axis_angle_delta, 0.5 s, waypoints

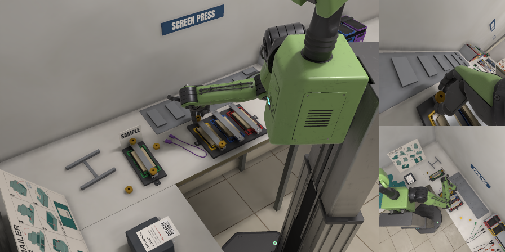R 290 -443 51, 0 -1 -100, -50 -87 1, 34, tips 15 22 124, 24 71 125, 6 72 125, -10 41 66. Base. Camera 350 705 1128, -1 -71 -70, -100 3 -1

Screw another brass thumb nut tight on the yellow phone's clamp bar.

position: 0.0 0.0 0.0; rotation: 0.05 0.00 1.00 33.7; gripper: 3.4; thumb: 0.0 0.0 0.0; index: 0.0 0.0 0.0; middle: -0.1 0.0 0.0; ring: 0.0 0.0 0.0
base: 0.0 0.0 0.0
